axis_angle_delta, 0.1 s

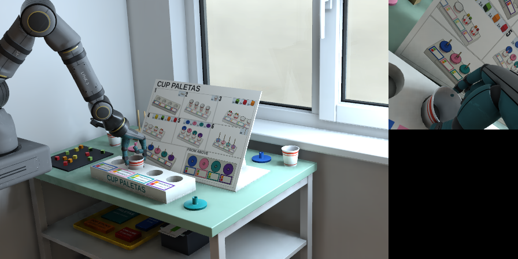R 422 -177 64, 0 0 -100, 97 -26 0, 31, tips 13 8 105, 13 66 105, 5 37 60. Base. Camera -685 -1383 640, 72 63 -29, 64 -76 -6

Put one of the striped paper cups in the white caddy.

position: 0.0 0.0 -0.8; rotation: -0.87 -0.47 -0.13 0.1; gripper: 2.8; thumb: 0.0 0.2 0.0; index: 0.0 -0.2 0.0; middle: 0.0 0.0 0.0
base: 0.0 0.0 0.0
